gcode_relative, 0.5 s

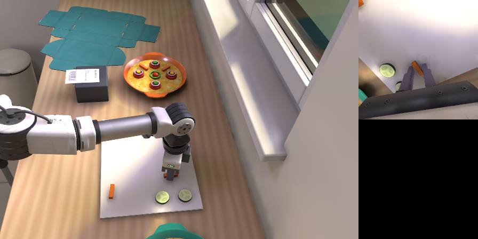R 846 -132 28, -1 -1 -100, 13 99 -1, 24. Base. Camera 802 -685 815, 6 70 -71, 100 1 10

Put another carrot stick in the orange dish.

G91 G1 X-0.1 Y0.2 Z-0.4 A0.4 B-0.3 C0.0 S17.7
